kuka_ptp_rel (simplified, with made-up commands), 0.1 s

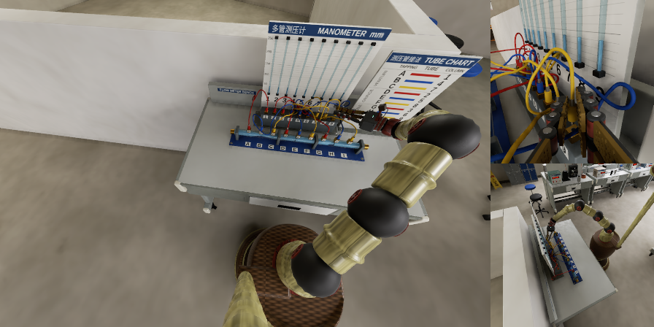R joints 39 49 5 78 79 85 47, 745 -227 152, 57 80 -21, 82 -58 2, 11. Torso joints 86. Base. Camera 44 193 761, 49 5 -87, 10 -100 0

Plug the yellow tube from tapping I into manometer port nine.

PTP_REL {A1 0.03, A2 0.10, A3 0.06, A4 -0.01, A5 0.00, A6 -0.01, A7 -0.16}
GRIP(0.3)
